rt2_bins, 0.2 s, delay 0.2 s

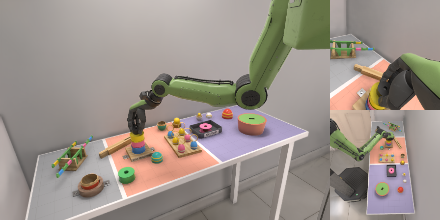R 571 -225 113, 13 22 -97, 86 -51 0, 26, tips 11 26 124, 23 66 126, 4 68 125, -12 62 122. Base. Camera 236 452 498, 27 -88 -38, -96 -27 -6

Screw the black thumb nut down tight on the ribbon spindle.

0 128 128 128 128 128 128 189 118 108 134 130 139 131 128 135 129 128 129 128 128 128 128
